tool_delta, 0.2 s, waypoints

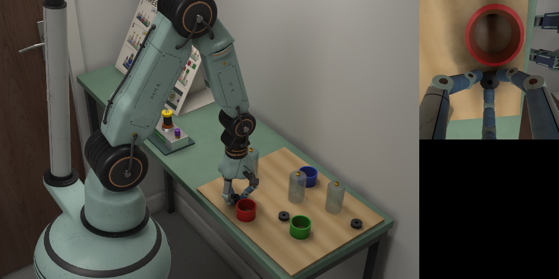R 59 1116 1265, -1 100 0, -100 -1 2, 24, tips 0 -19 146, 18 10 146, -17 10 146. Base. Camera 1991, -1 59 81, 100 1 0

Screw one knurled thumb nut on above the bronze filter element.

R500500500500500500484t500512495i484491491m515492493 B500500500
